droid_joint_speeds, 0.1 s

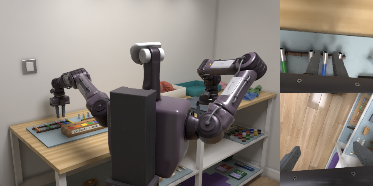R joints 142 25 -129 98 -72 44 153, 490 -150 141, 0 0 -100, 0 100 0, 110. L joints -49 128 -20 41 -40 69 -28, 400 751 52, 0 0 -100, 89 -45 0, 24. Torso joints 583. Base. Camera -923 -394 621, 88 40 -24, 41 -91 0

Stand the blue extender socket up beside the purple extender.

[0.00, 0.00, 0.00, 0.00, 0.00, 0.00, 0.00, 0.00, -0.10, -0.07, 0.14, 0.06, 0.06, -0.15, 0.07, 0.78, 0.000, 0.000, 0.000, 0.00]
